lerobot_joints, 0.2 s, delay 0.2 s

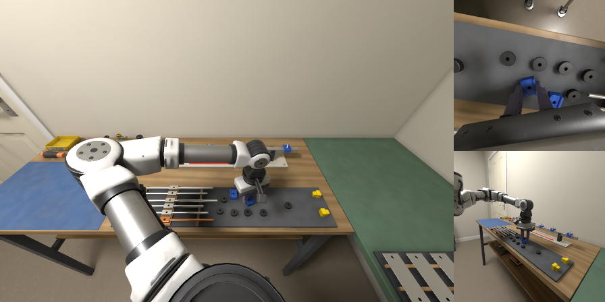R joints -52 102 95 132 84 78 79, 589 -83 831, 0 0 -100, -39 92 0, 26. Torso joints 570. Base. Head 0 42. Camera 254 0 1368, 74 0 -67, 0 -100 0
{"j1.pos": -52.1, "j2.pos": 102.0, "j3.pos": 94.7, "j4.pos": 131.7, "j5.pos": 84.0, "j6.pos": 78.5, "j7.pos": 78.7, "grip.pos": 24, "t1.pos": 570.0, "forward.pos": 0.0, "left.pos": 0.0, "turn_left.pos": 0.0, "pan.pos": 0.1, "tilt.pos": 41.9}

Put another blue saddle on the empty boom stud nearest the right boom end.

{"j1.pos": -53.3, "j2.pos": 104.4, "j3.pos": 90.0, "j4.pos": 131.2, "j5.pos": 79.0, "j6.pos": 80.5, "j7.pos": 76.4, "grip.pos": 15, "t1.pos": 570.1, "forward.pos": 0.0, "left.pos": 0.0, "turn_left.pos": 0.0, "pan.pos": 0.1, "tilt.pos": 41.9}
